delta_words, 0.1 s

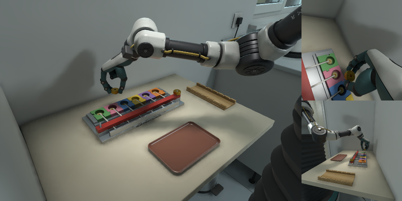R -118 329 596, 1 100 1, -97 1 24, 22, tips 15 28 124, 24 64 125, 6 65 125, -10 42 56, -22 42 51. Base. Camera 425, 1 53 85, 100 -2 0

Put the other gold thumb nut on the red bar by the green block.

R left 6 up 1 near 31 tipnear 1 ccw 24 close 15t501520494i499490497m500490497r500500500l500500500 B500500500
